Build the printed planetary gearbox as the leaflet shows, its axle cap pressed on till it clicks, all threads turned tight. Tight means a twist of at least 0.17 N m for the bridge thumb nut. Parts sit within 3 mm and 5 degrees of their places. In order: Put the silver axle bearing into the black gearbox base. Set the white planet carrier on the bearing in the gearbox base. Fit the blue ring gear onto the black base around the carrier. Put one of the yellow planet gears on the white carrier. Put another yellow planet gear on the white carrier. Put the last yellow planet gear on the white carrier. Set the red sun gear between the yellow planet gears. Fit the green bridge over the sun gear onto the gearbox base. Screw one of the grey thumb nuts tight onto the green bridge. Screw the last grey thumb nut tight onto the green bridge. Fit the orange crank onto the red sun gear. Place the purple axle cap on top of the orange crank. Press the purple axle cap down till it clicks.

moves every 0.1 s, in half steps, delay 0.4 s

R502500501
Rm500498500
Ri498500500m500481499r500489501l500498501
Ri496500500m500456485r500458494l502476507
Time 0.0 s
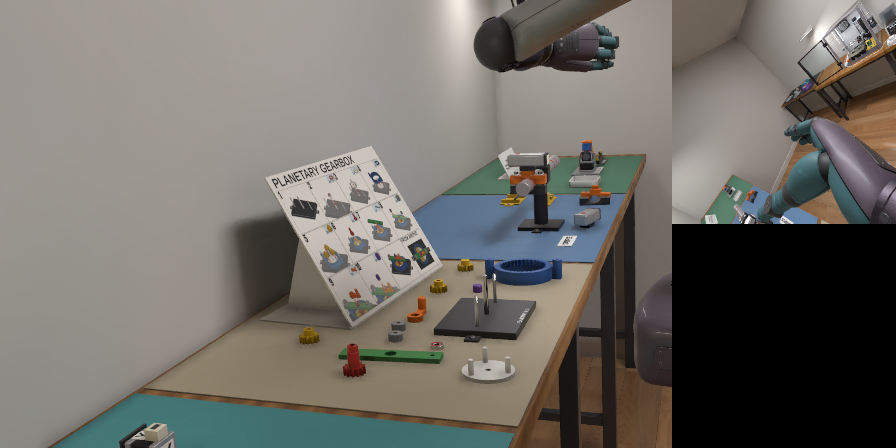C512 R597505607519511598598498481096t515488623i521606624m504606625r487607622l472604602e620470508

Ri495500500m502445462r502437467l506446496
Rm502459456r503450448l507439468
Ri498500500m502483469r502477457l505462455
Rl501489465
Rm500499494l500500486
Rt500501500i500499500m500500496r500501495l500501494
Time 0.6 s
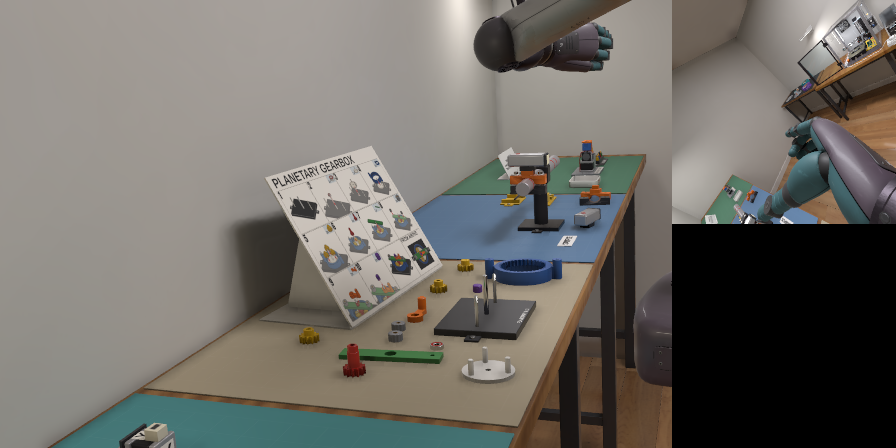C512 R596505608519511598598498481076t515488623i517605624m505552599r488550602l476562605e619470508

R494508495492498503500t500512501i500489501
R483522488480498506500t500514501i500488501
R472536480460496510500t500513499i500485495
R464546477445494515500t500511493i500486488
R461550475432490519500t500513485i500487484
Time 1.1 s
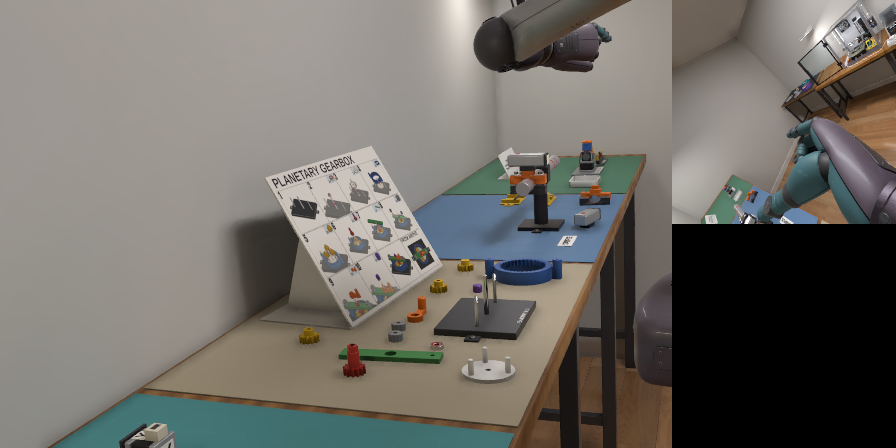C512 R596505608519511598598498481070t515489623i516604624m506544575r490540568l478539561e620470508

R460550477426488521500t501511485i501490488
R460550477423488524500t501511489i501490494
R461550480423488524500t500506496i500497498m500500499l501500499
R459552479423486524500t500511496i501491497m500500497r500500498l501500498
R456556480425484525500t500503499i500497499m500500499r500500499l500500499
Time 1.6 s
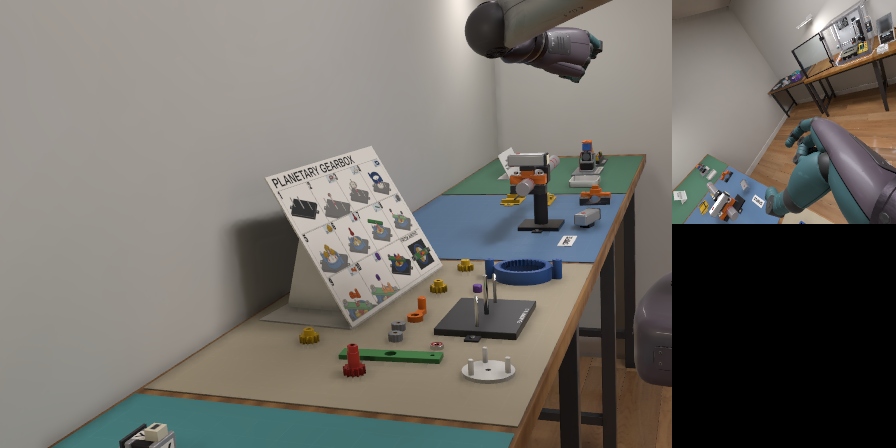C512 R590514603513542590599501485034t516513614i516579611m506544575r490540566l478539560e621470508

R452566476429484525500t501508497i502490497m500500498r500500498l500500498
R445576471436484526500t501499501i500502502m500500502r500500501l500500501
R433594463451484521500t500502500i500497500m500500501r500501500l501500500
R424610454468484516500t500497501i499505502m500500502r500500501l500500501
R415622446483484512500r500500501l500500501
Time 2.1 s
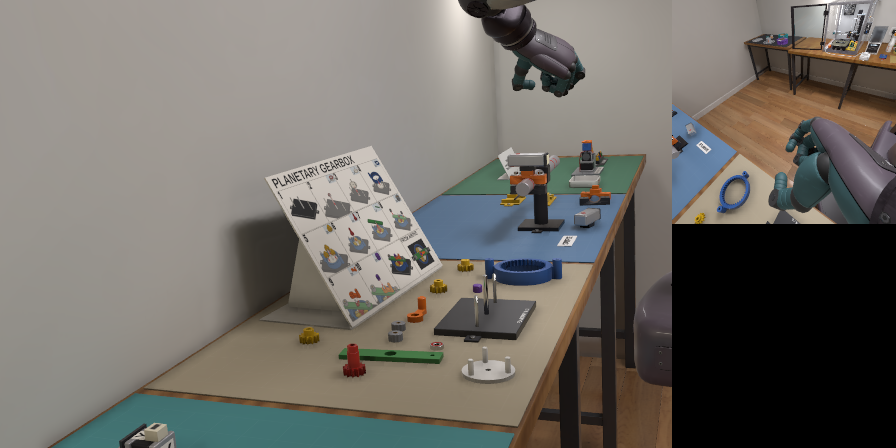C512 R581526598496583556599511491017t516524606i517569606m506544573r490540565l479539559e616470509

R411628440491486509500
R407630438495486506500
R407630438497488503500e414518500
R407630440496490494500e391528503
R404630441492490483500e371542518
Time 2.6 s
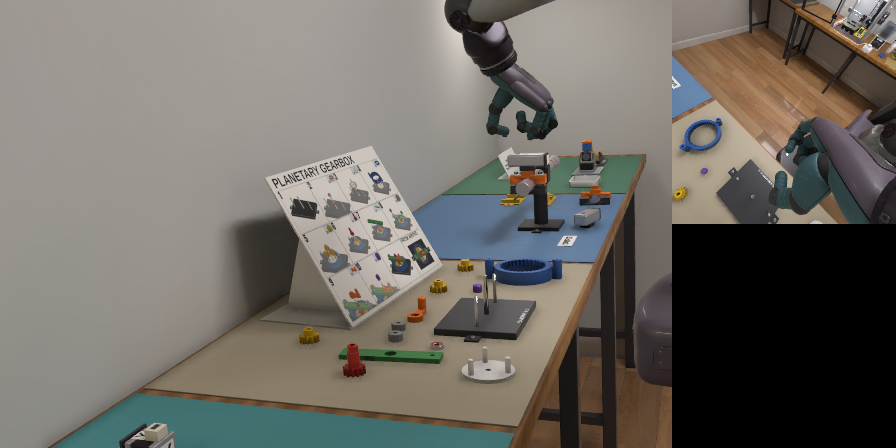C512 R565547588480593530598521497018t517524606i517570608m506544574r490540566l478539559e606471510

R405630444483492475500e365558551
R408634447470492469500e366574586
R416636453463492470500e379586607
R428640461462494476500e393594610
R447626471470496484500e418588594
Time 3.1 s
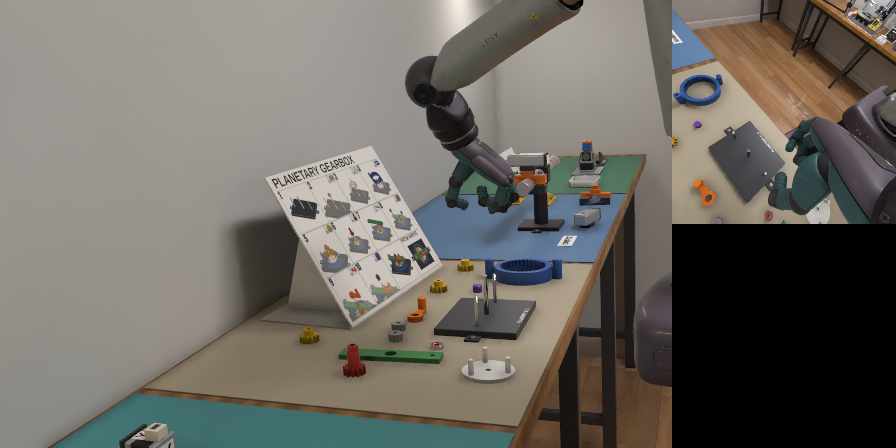C512 R546574576482595525598518504018t517524606i517570608m506544574r490540566l478539560e584477513

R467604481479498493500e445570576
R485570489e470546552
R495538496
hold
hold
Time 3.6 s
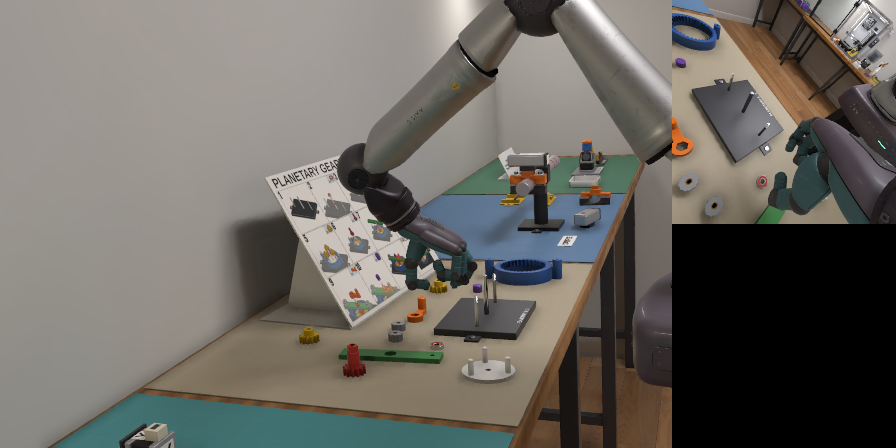C512 R531601567500600503600500506018t517524606i517570608m506544574r490540566l478539560e563494532

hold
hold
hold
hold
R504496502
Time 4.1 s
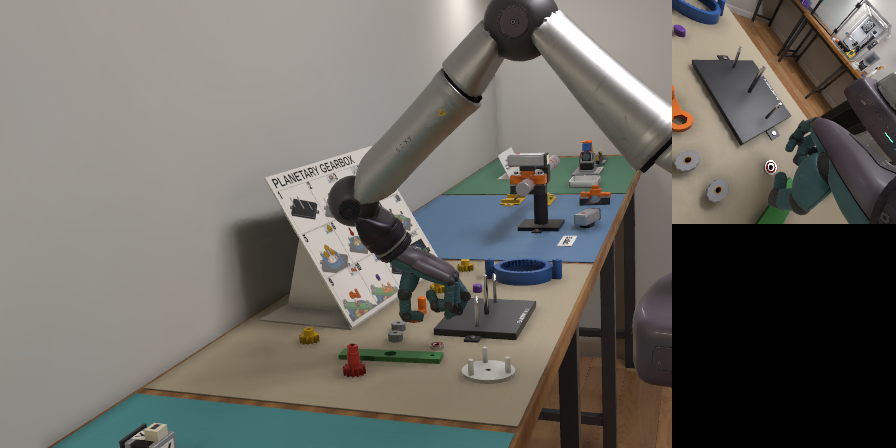C512 R530608565500600500600500507018t517524606i517570608m506544574r490540566l478539560e562497536

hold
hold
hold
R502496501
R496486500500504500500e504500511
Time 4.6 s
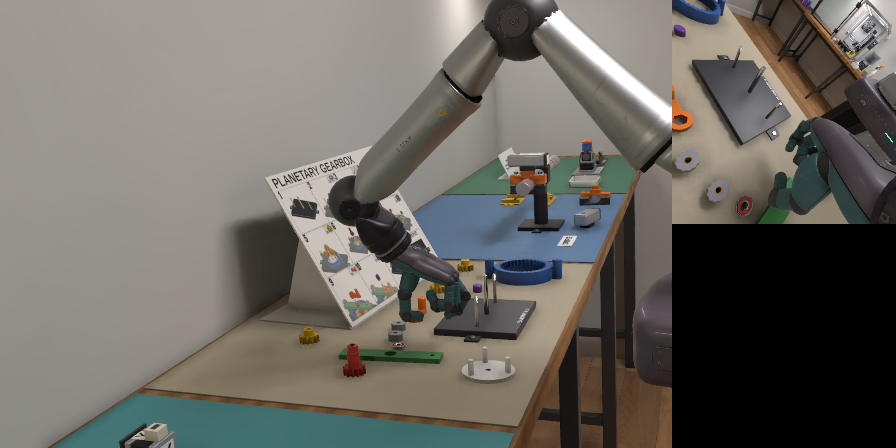C512 R530608566500600500600500507018t517524606i517570608m506544574r490540566l478539560e562496536

R485474500500510500500e507504523
R462472500500524500500e501522542
R439478503500540500500e489544559
R423494505498552499500e476568568
R421508506498558499500e470582572
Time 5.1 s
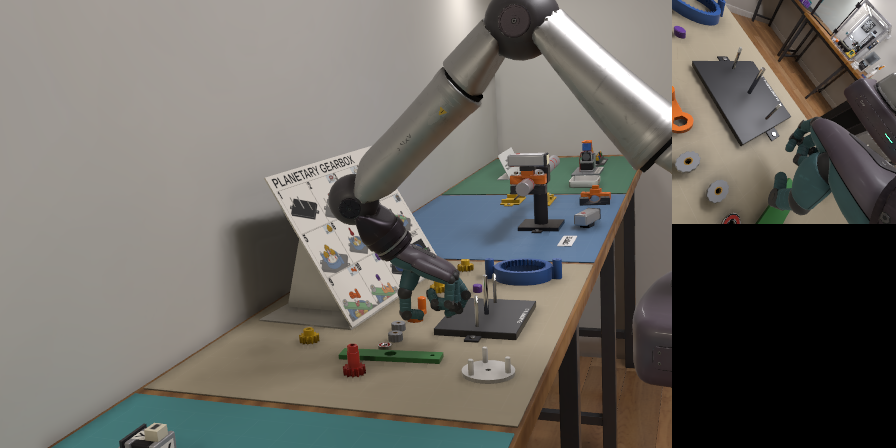C512 R529607566500600500600500506018t517524606i517570608m506544574r490540566l478539560e563496537

R435524503498548499500e474580563
R453534503500532500500e480570553
R476528500
hold
R498504499499502502500
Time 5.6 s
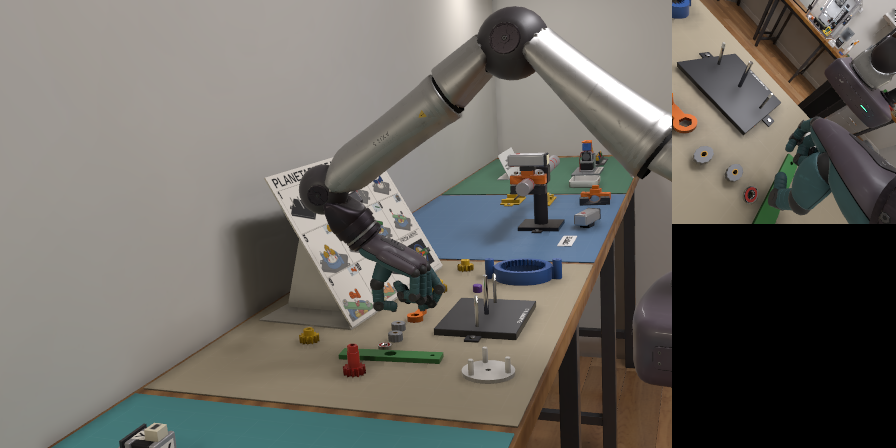C512 R516604566501600500597499476018t517524606i517570608m506544574r490540566l478539560e559508549

hold
R502500501
hold
R502502501
R499508502502500501500e499512508
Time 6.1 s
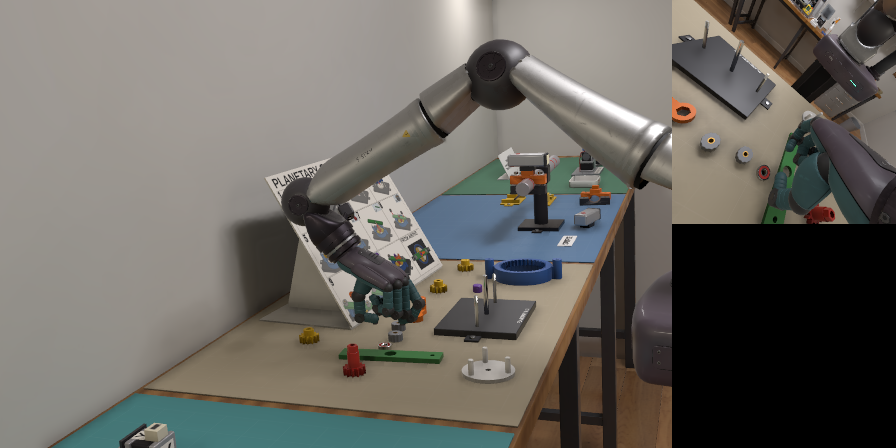C512 R512609566501600500594499466018t517524606i517570608m506544574r490540566l478539560e558514553

R496520505e498524519
R492534507e497538527
R492546507e498546532
R496554505e498550532
R499550502e501546531
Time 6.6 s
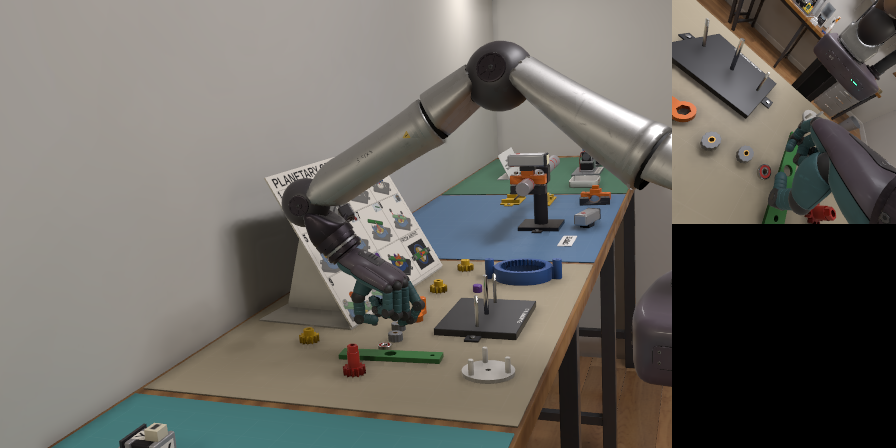C512 R511610566500600500594500466018t517524606i517570608m506544574r490540566l478539560e557515554

R502540501e501540527
R503526499
hold
hold
Rt500499501
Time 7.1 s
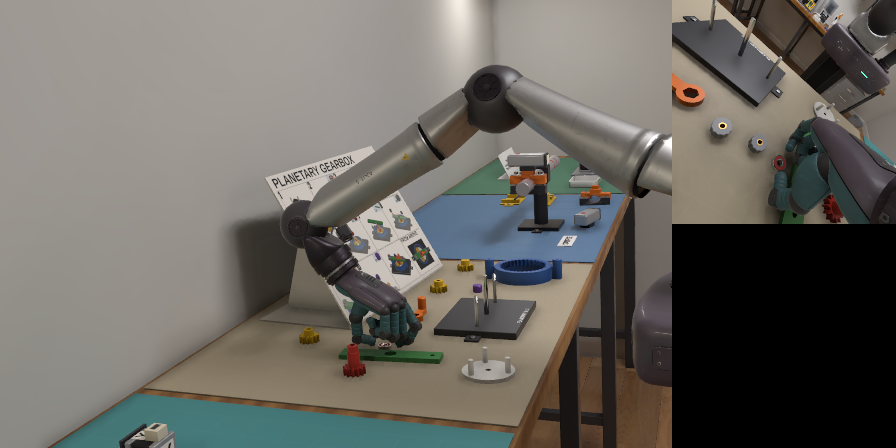C512 R510620567500600500594500466018t517524606i517570607m506544574r490540566l478539560e557524561

Ri499500502
Rt500499502
R502510501t500501501i500500501
R500506504t500504500i500497500m500500497r500500498l501500498
R498500510t501505500i501496500r500500497e504512511
R499500511500500500500m500500497l501500497
Rt501503500i500497500m500500497r500500497l501500497
Rt501500500m500500497r500500497
R504498502t500498501i499501501m500500497r500500497l500500498
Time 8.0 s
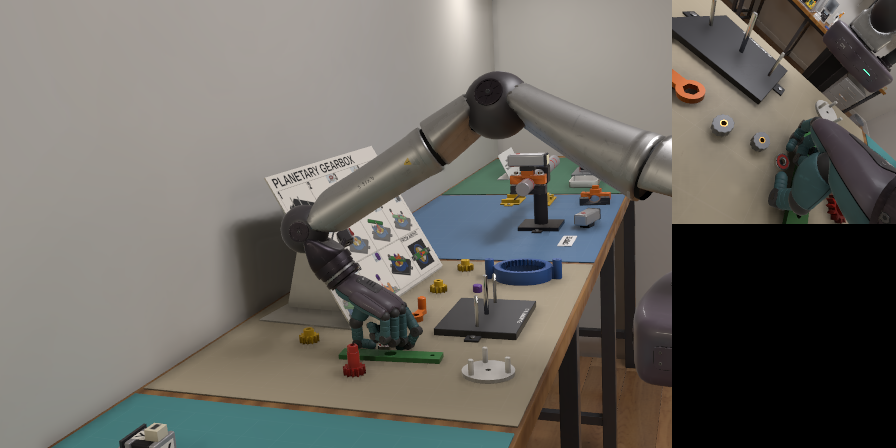C512 R510620568500600500594500466017t516525605i517570606m506544573r490540565l479539559e557525562

Rt500497501m500500497r500501498l500501498
Rt500497501i499502501m500500499l500501499
Rt501503500i500498500m500500501r500501500l500501500
Rt501506499i501496499m500500499r500501499l500501500
R503496499i501495499m500500497r500501498l500501498
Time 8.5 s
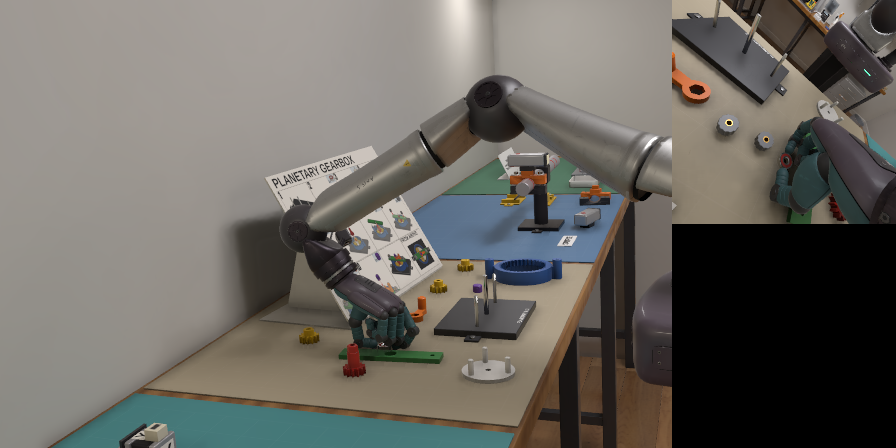C512 R509620569500600500594500466012t517528605i518567606m506544568r490540561l479539555e558526563

R503492499t501505499i501496499r500501497
R502484501m500501497l500501498
R502478501t500504499i500496499r499501498l500501498
R502474501t500504498i500495499
R503470499t500505498
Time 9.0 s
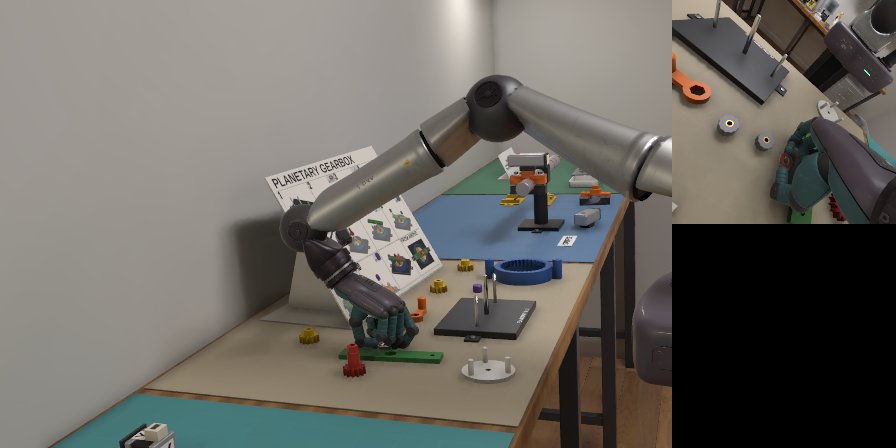C512 R509620569500600500594500466008t518531605i518564606m506544566r490542559l479541553e558526563

R503468499i501494498r500501499
R503468499t500506498m500500499
R502474501
hold
hold
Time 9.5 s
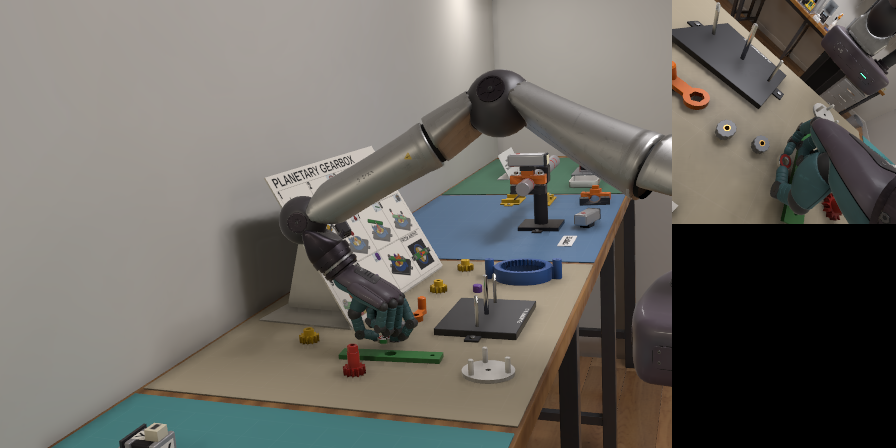C512 R509615569500600500594500466008t518531606i518564607m506545563r490542556l478542551e559523563

R503496499
hold
hold
hold
hold
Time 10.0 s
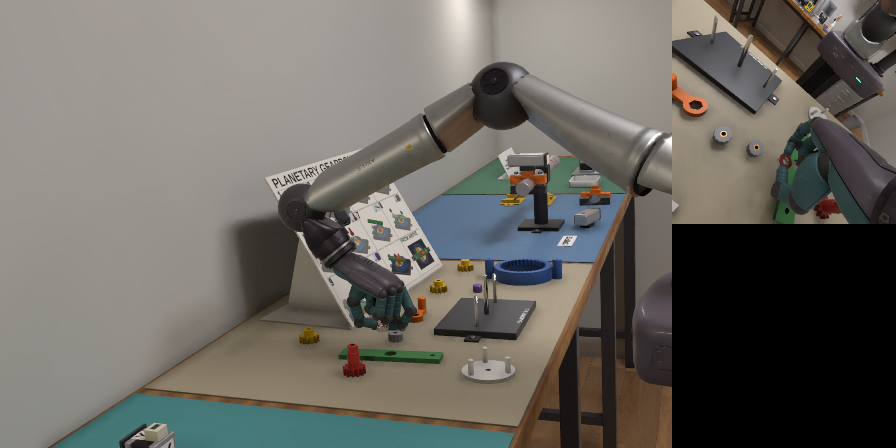C512 R509611569500600500594500466008t517531606i518564607m506545562r490543556l478542551e560522562

R513484506
R526468514
R557452530
R585444545501498503500
R607444560
R621446566502496501500
R627450569502496501500
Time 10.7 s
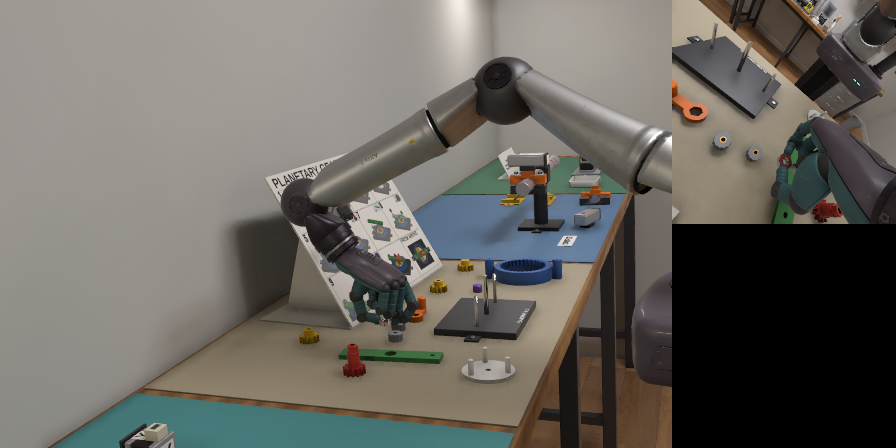C512 R512608571500600500594500466008t517531606i518564607m506545562r490543556l478542551e563518563

R629454570502496501500
R627460569502496501500
R620468564
R599482552
R575496538500498500500
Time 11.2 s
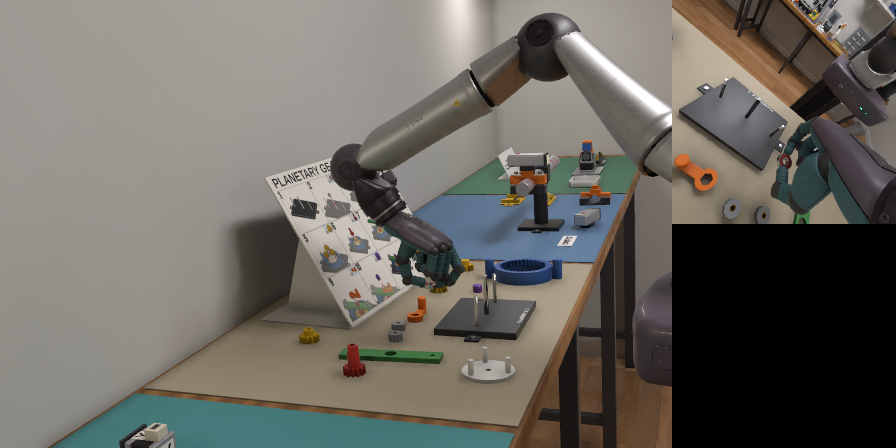C512 R535597584498600502595502468008t517531606i518564607m506545562r490543556l478542551e582503566

R545502523
hold
hold
hold
hold
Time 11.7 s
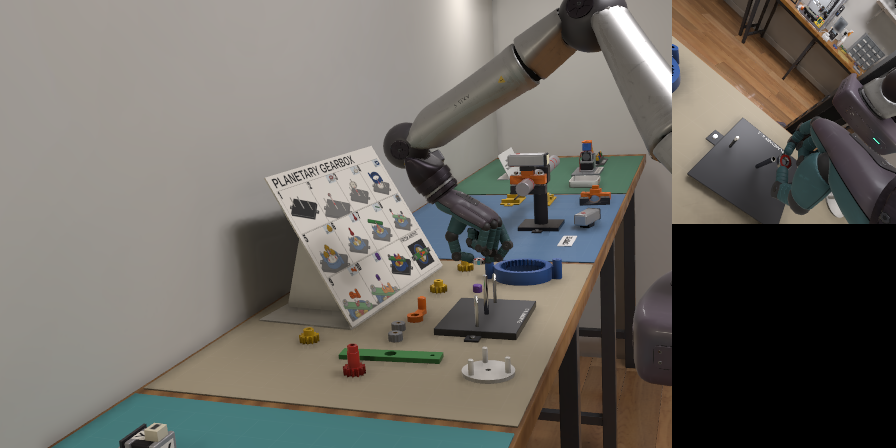C512 R554594594498600502595503470008t517531606i518564607m506545562r490543556l478542551e595496566

hold
hold
R501500498
R499500497
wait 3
R501502498
R501506498
R501516498
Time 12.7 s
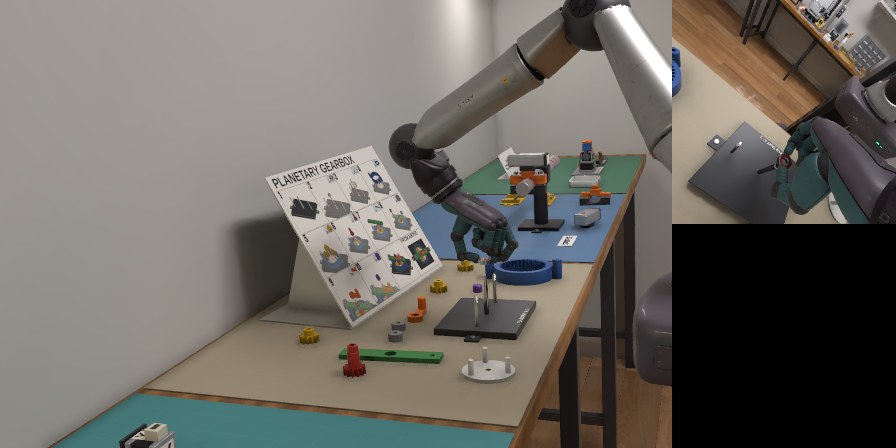C512 R554594594498600502595502470008t517531606i518564607m506545562r490543556l478542551e595496566

R501522498
R501526498
R501524498
R501522498
R503524499
R502536501
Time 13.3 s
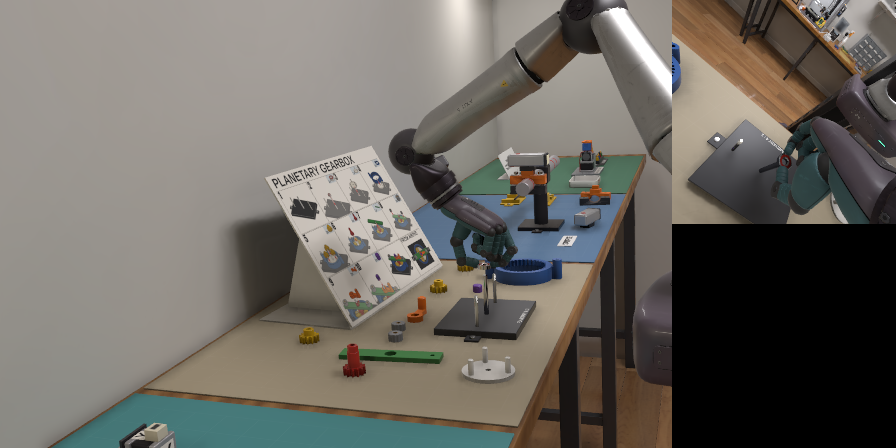C512 R554597594498600502595502470008t517531606i518564607m506545562r490543556l478542551e594497568

R502550501
R500560500
R500564500
R502556501
R502546501
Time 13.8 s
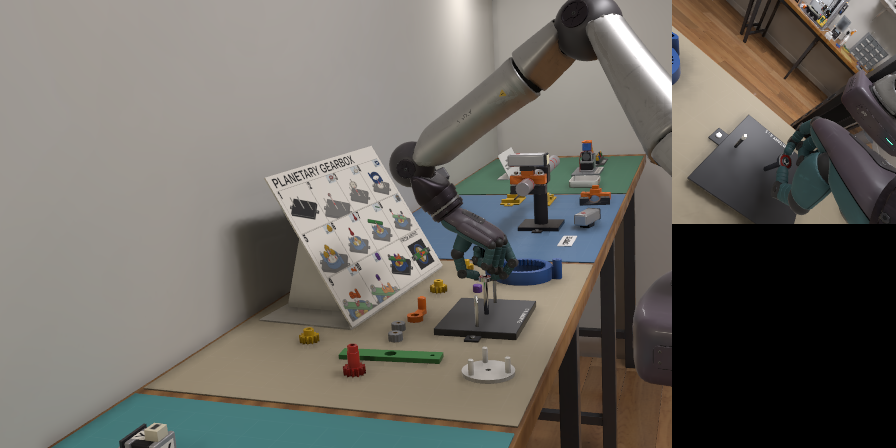C512 R554604594498600502595502470008t517531606i518564607m506545562r490543556l478542551e593501570

R502532501t501505499
R502524501t501505498
R502514501
hold
hold
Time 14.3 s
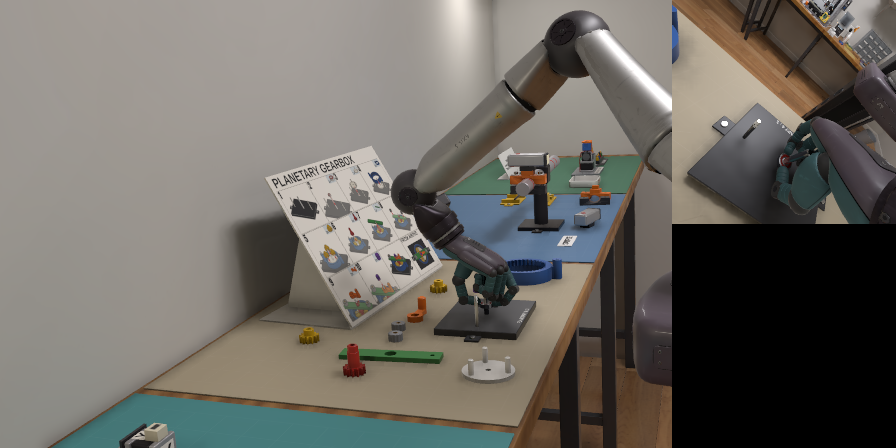C512 R554615594498600502595502470008t517531606i518564607m506545562r490543556l478542551e590506573

hold
Rt501503499i501497499
Rt500501500i500499500
Rt500498500i500502500
Rt499495501i499504500
Rt499495500i499505500
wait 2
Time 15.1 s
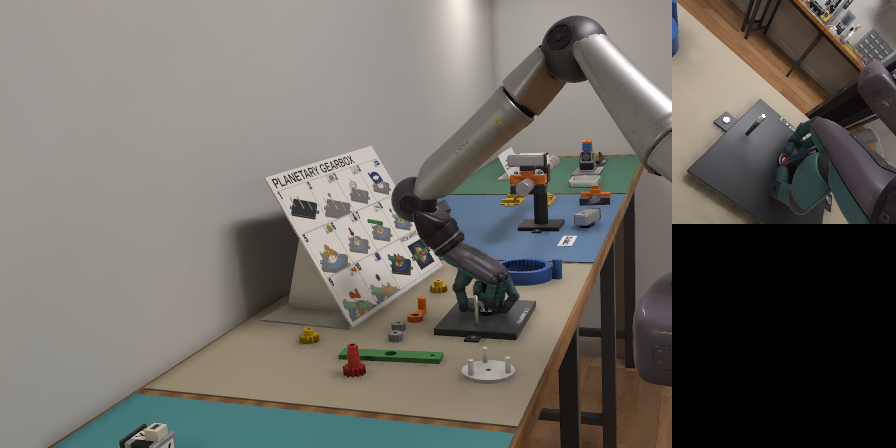C512 R554616594498600502595502470009t517531606i518564607m506545562r490543556l478542551e589507574

Ri500502500
R503496499
R501486498
R501470498i500499500
R501452498
R503436499
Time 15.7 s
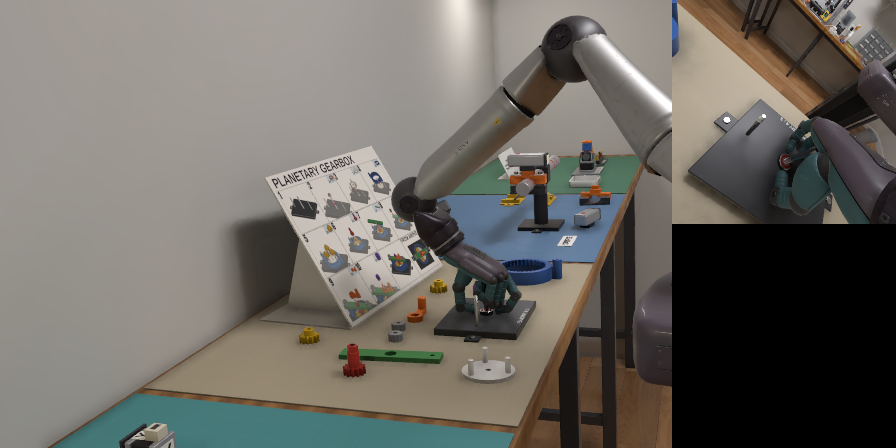C512 R554616594498600502595502470017t516526606i517570607m506545562r490543556l478542551e590507574

R503428499
R503434499
R501448498
R501466498t501499500m500499504r500500503l500499501
R501482498i500500501m500498507r500500504l501498505
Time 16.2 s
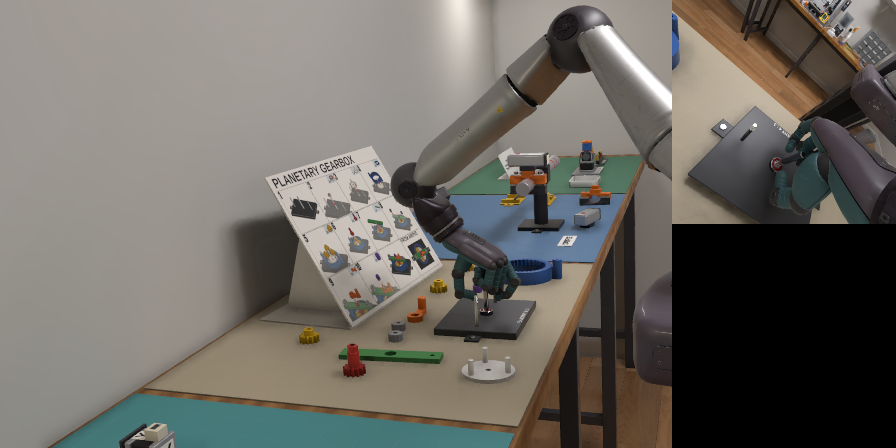C512 R554607594498600502595503470016t516526606i517569607m506545563r490543556l478542551e592502571

Rm500499509r500496505l500498504
Rr500498505l501498506
Rm500500504r500500503
Rm500500503r500501503l501500504
Rr500500502l500500501
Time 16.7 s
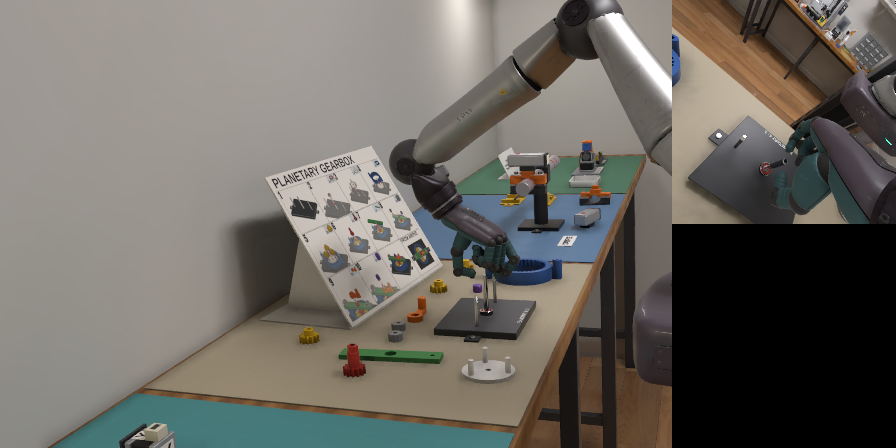C512 R554601594498600502595503470016t517525606i517569608m506543569r490542560l478540555e594499569

Rt501497504i499504505r500499501
Rt501488513i498515514
Rt502475517i498528516r500499501
Rt500470512i499530509l500500501
Rt500475504
Rt497487500r500500501
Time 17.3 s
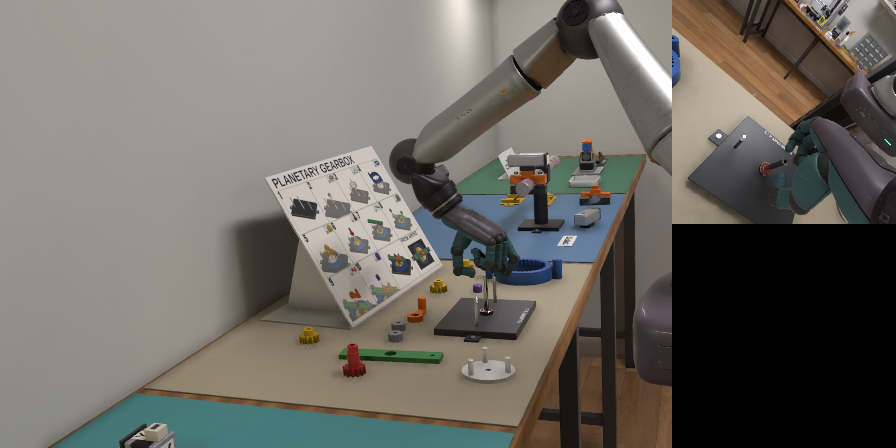C512 R554600594498600502595502470020t518523609i516572612m506543574r490541565l478539559e594499569

Rt497495499
hold
hold
hold
R500488487504498502500t499507501i500493501
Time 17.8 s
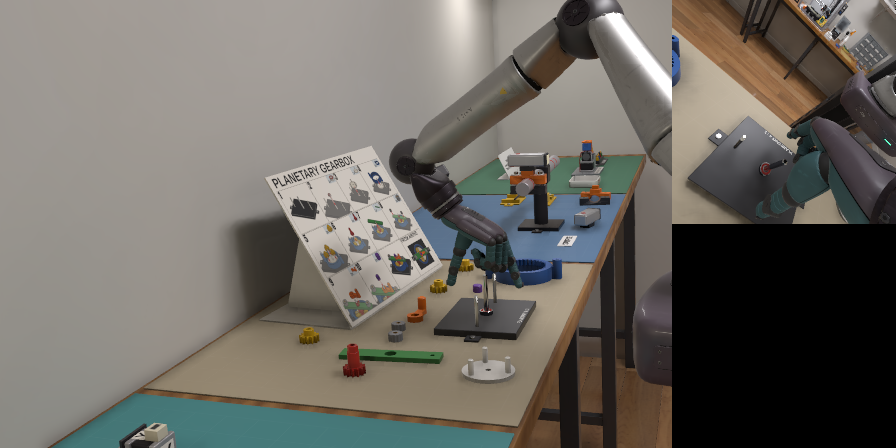C512 R554600594498600502595502470070t517489623i515604624m506543574r490540566l478539560e594499569

R497478468508496506500t499512501i500488501
R493472433521494516500t500514501i500488500e518438436
R492474402531492527500t500506500
R489480374535488534500t500505500
R487486360530484536500t500506500i500497500
R484494352516480527500t500503500i500499500
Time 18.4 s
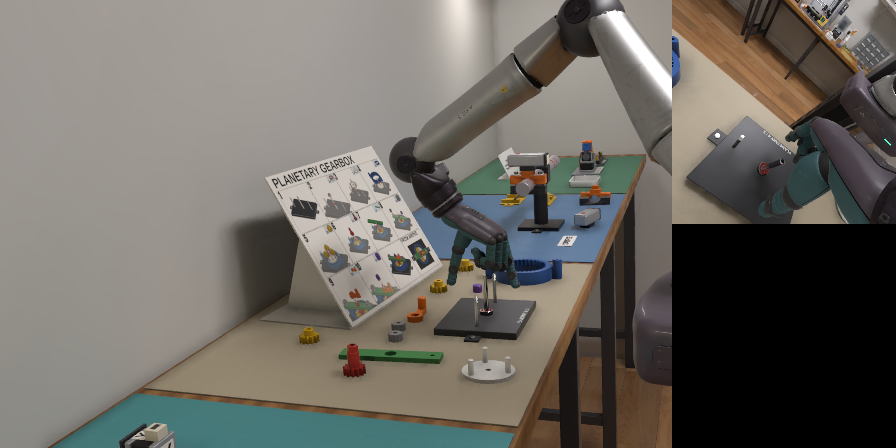C512 R554599592496600504596505471057t515497624i515593627m506543574r490540566l478539560e595495565

R480498350502480514500
R478500351494480495500i500501500
R474502354493482477500
R473508360496486461500
R472514373503490451500
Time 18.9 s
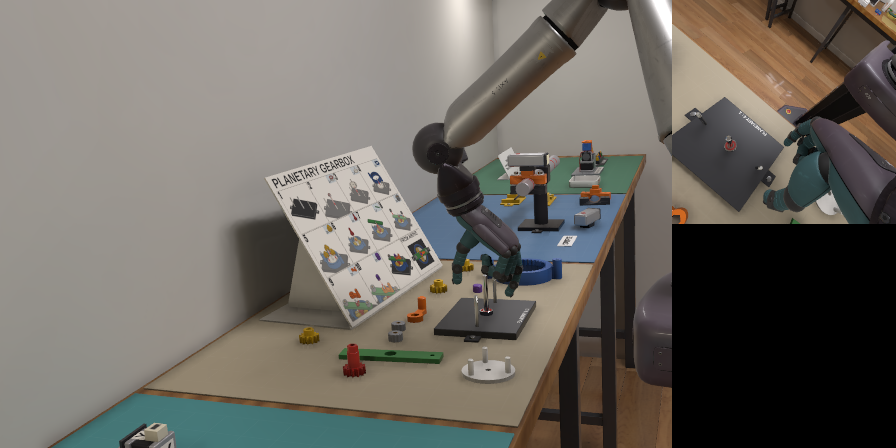C512 R550595567474594522594529484046t515505624i515588625m506543574r490540566l478539560e601480545

R478522398506494457500
R487526428507496470500
R497520459
hold
hold
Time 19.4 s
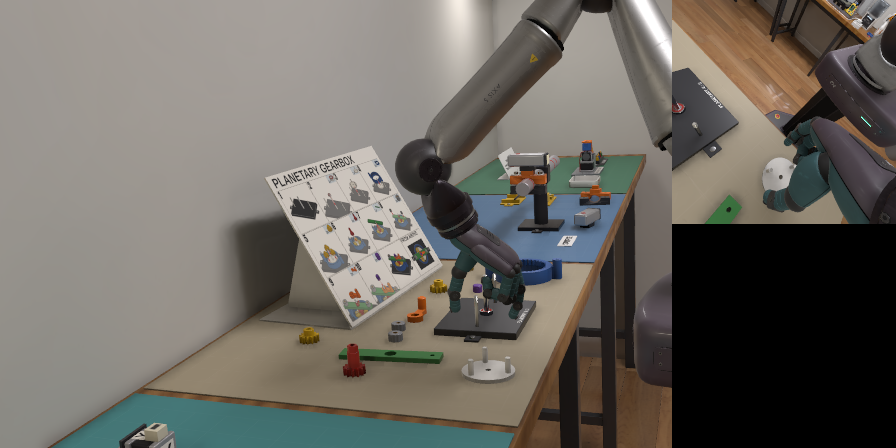C512 R545597539492598518599510494046t515505624i515589625m506543574r490540566l478539560e582487545

R500500500500500500500
R500500500
hold
hold
hold
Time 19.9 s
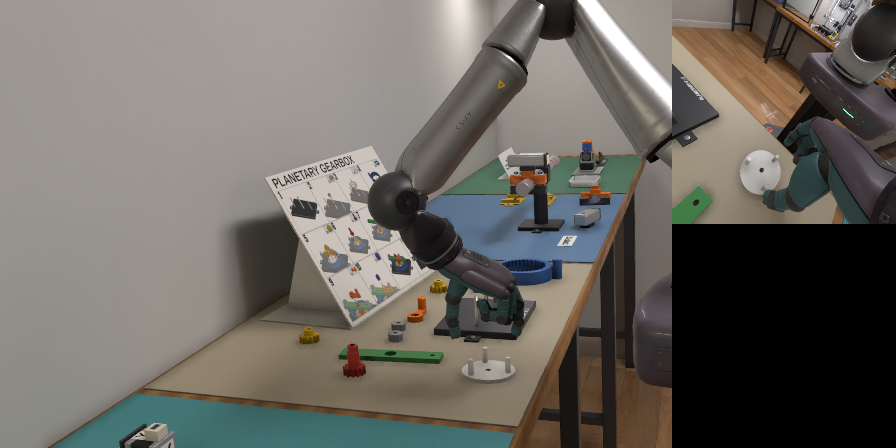C512 R545600532501598521600500495046t515505624i515589625m506543574r490540566l478539560e575491545

hold
R504498502
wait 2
R504506502
R504514502
R506530501
R506542501
R506552501
R506554501
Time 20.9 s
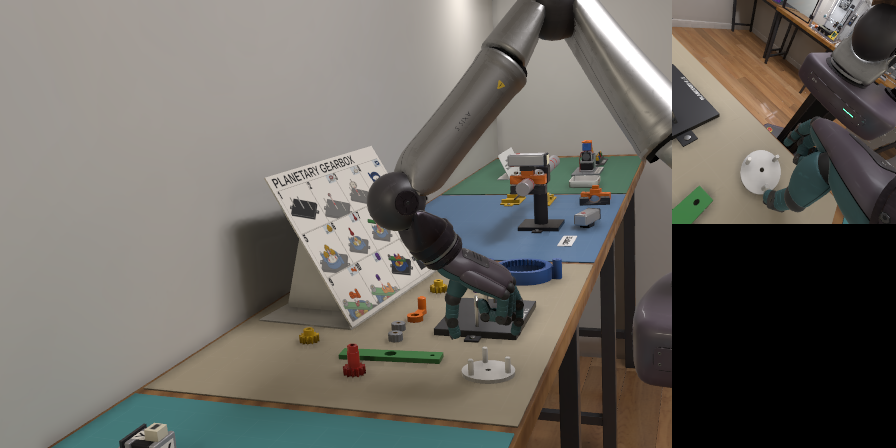C512 R544600532501598521600500495046t515505624i515589625m506543574r490540566l478539560e575491545

R504544500
R504532500
R503518499
hold
hold
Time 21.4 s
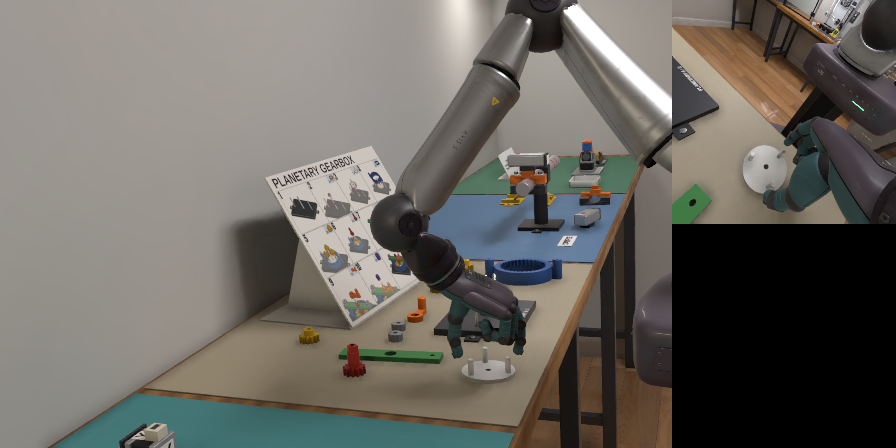C512 R545610532501598521600500495046t515505624i515589625m506543574r490540566l478539560e569496547

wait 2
Rt500505500i500494500
hold
Rt500505500i500494500
Rt500504500i500495500
Rt500504500i500495500
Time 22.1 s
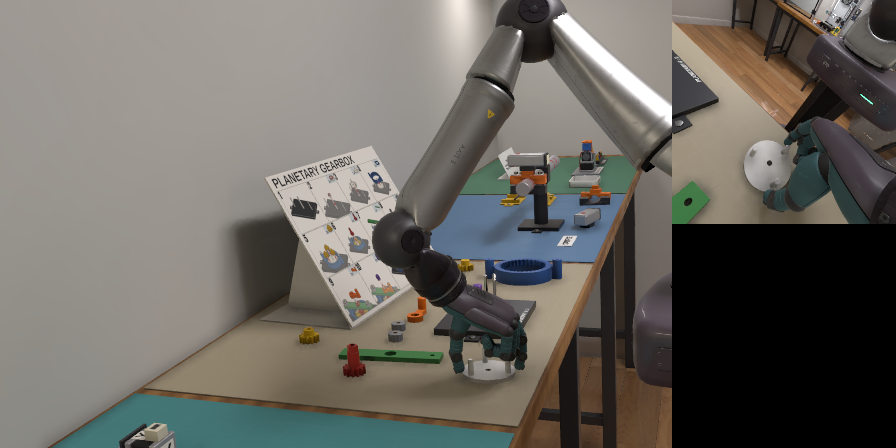C512 R545613532501598521600500495046t515505624i515589625m506543574r490540566l478539560e568498547

Rt500501500i500498500
Rt500505500i501494500m500500499r500500499l501500499
Rt500510500i501490500m500500497r500500497l501500497
R504496502t501511499i501489499
R504490502t501512499i501489499m500500497r500500497l501500497
R504482502m500500497r500500497l501501497
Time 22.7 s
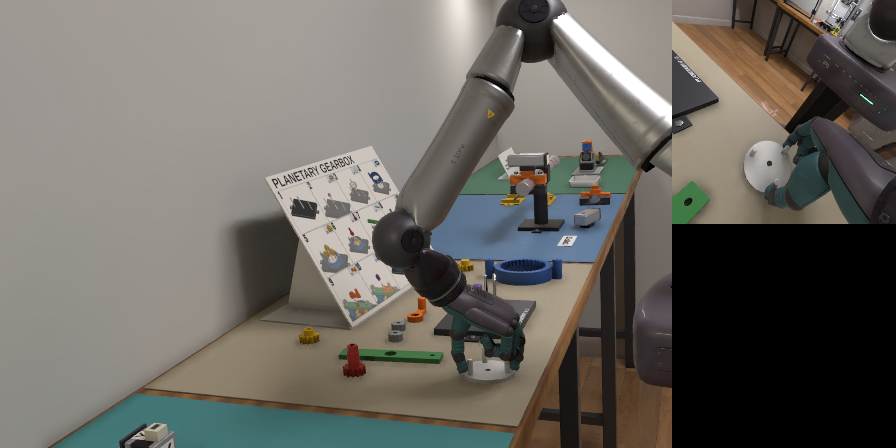C512 R545613532501598521600500495038t515510624i515582625m506543574r490540566l478539560e568498547

R503472499m500500497r500500497
R503462499m500500497r500500497l500500498
R503456499m500500497r500500497l500500498
R502462501
R502476501m500500497r500501498l500501498
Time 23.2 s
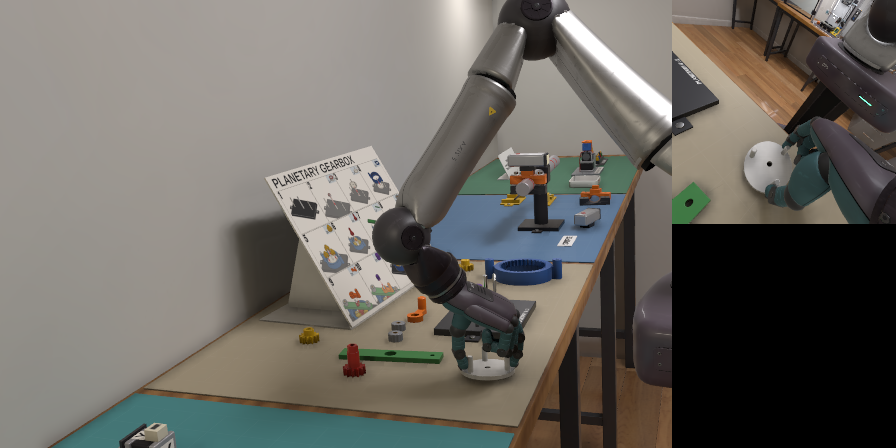C512 R545611532501598521600500495036t515511624i515581625m506543569r490540561l479540555e569496547

R502488501
hold
Rm500501498r499501499l500501499
hold
R504496502
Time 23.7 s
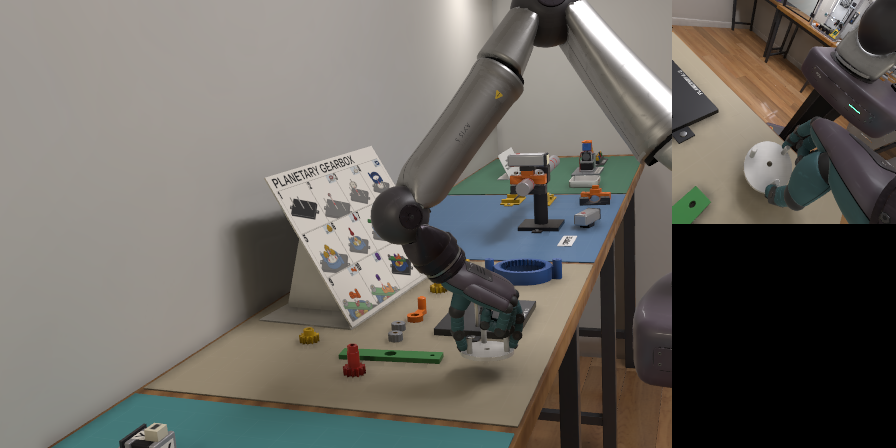C512 R545604532501598521600500495036t515511624i515581625m506543565r490540558l479540552e573493546

R504482506m500501499r500502499
R506462516500502500500
R508446541500506500500
R512436571500512500500
R517442602503518499500
R521450624503524499500
